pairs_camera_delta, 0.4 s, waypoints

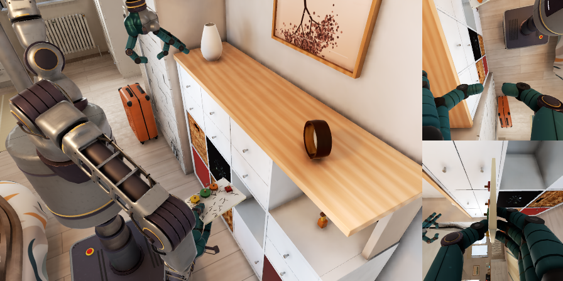R -45 322 1268, 23 -60 76, 6 79 60, 8, tips 0 -19 231, 37 18 234, 0 17 234, -37 17 234. L -281 -387 1340, 14 75 65, -95 30 -13, 44, tips 0 37 208, 37 -164 207, 0 -35 211, -37 -164 207. Camera 1834, -7 -77 -64

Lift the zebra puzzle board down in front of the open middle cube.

R: position x=+6 y=+55 z=+44 rotation rx=-1.3 ry=+0.9 rz=+0.8 grip=-8 thumb thumb_x=+0 thumb_y=+21 thumb_z=-10 index index_x=+0 index_y=-12 index_z=-5 middle middle_x=+0 middle_y=-12 middle_z=-5 ring ring_x=+0 ring_y=-10 ring_z=-3 | L: position x=+0 y=+2 z=+2 rotation rx=-0.1 ry=-0.1 rz=+0.1 thumb thumb_x=+0 thumb_y=+0 thumb_z=+0 index index_x=+0 index_y=+1 index_z=+0 middle middle_x=+0 middle_y=+0 middle_z=+0
